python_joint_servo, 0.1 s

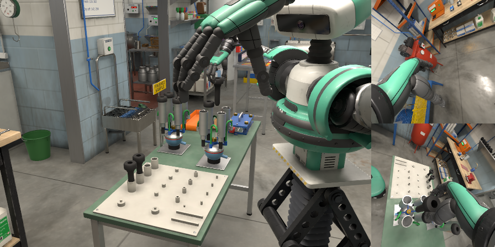R joints 100 124 -78 79 116 -98 -69, 150 -665 435, -1 -1 -100, 86 50 -1, 45, tips 15 17 124, 23 77 125, 5 78 125, -10 43 56, -22 42 51. L joints 16 113 19 90 111 -86 7, 381 458 669, 0 1 -100, -100 0 0, 96, tips 15 12 123, 21 -106 124, 4 -106 125, -13 -107 122, -28 -104 102. Torso joints 391. Base. Camera 486 902 780, -11 -94 -34, -99 11 -1
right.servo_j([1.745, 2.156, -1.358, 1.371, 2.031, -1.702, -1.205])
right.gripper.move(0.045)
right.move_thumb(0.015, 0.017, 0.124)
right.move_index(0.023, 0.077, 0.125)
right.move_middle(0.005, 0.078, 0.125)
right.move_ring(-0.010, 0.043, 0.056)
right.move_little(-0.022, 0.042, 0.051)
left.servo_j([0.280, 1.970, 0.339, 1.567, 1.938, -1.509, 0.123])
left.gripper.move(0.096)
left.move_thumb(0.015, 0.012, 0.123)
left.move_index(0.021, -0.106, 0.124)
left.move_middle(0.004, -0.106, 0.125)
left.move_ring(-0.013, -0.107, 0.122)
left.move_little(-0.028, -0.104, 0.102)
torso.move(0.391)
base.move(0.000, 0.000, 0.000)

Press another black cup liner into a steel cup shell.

right.servo_j([1.737, 2.184, -1.351, 1.280, 2.030, -1.782, -1.345])
right.gripper.move(0.030)
right.move_thumb(0.021, 0.070, 0.100)
right.move_index(0.021, 0.048, 0.116)
right.move_middle(0.005, 0.049, 0.114)
right.move_ring(-0.010, 0.044, 0.056)
right.move_little(-0.021, 0.042, 0.051)
left.servo_j([0.276, 1.972, 0.340, 1.565, 1.939, -1.507, 0.122])
